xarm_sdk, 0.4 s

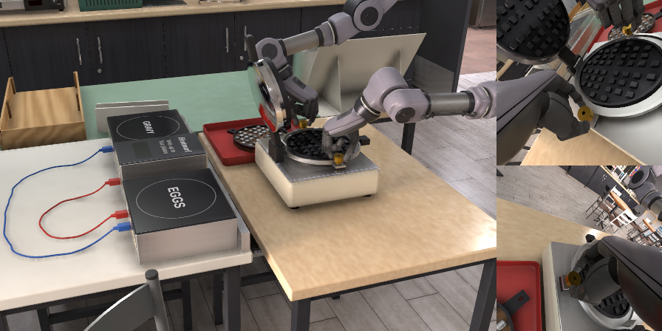R 483 -134 131, 0 1 -100, -82 57 0, 10, tips 14 29 124, 22 64 125, 5 43 72, -11 40 65, -27 38 58. L 476 101 131, 0 0 -100, -84 54 0, 12, tips 14 -27 124, 22 -64 125, 5 -44 74, -11 -40 66, -27 -38 59. Base. Camera 1026 1271 747, -23 -86 -45, -96 26 0
right.set_servo_cartesian([483.3, -134.1, 130.8, 179.9, 0.3, -124.7])
right.set_gripper_position(84)
right.move_thumb(14.3, 29.0, 124.1)
right.move_index(21.9, 63.6, 125.1)
right.move_middle(5.0, 43.4, 72.5)
right.move_ring(-11.3, 40.2, 64.6)
right.move_little(-27.1, 37.9, 58.3)
left.set_servo_cartesian([475.8, 100.6, 131.1, 179.9, -0.3, -122.8])
left.set_gripper_position(104)
left.move_thumb(14.2, -27.2, 124.3)
left.move_index(22.0, -64.2, 125.2)
left.move_middle(5.0, -43.6, 74.4)
left.move_ring(-11.3, -40.3, 65.7)
left.move_little(-27.1, -37.8, 59.4)
base.move(0.0, 0.0, 0.0)

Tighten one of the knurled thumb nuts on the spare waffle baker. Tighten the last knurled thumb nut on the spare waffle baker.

right.set_servo_cartesian([484.9, -136.9, 131.0, 179.8, 0.2, -176.4])
right.set_gripper_position(0)
right.move_thumb(16.9, 50.5, 117.9)
right.move_index(19.9, 44.3, 118.0)
right.move_middle(5.0, 43.4, 68.4)
right.move_ring(-11.4, 40.2, 60.5)
right.move_little(-27.1, 37.8, 55.5)
left.set_servo_cartesian([476.4, 97.0, 130.7, 179.8, -0.1, -171.3])
left.set_gripper_position(0)
left.move_thumb(15.7, -41.2, 120.6)
left.move_index(21.0, -54.0, 121.6)
left.move_middle(5.0, -43.6, 68.9)
left.move_ring(-11.4, -40.4, 60.6)
left.move_little(-27.1, -37.8, 56.1)
base.move(0.0, 0.2, 0.0)
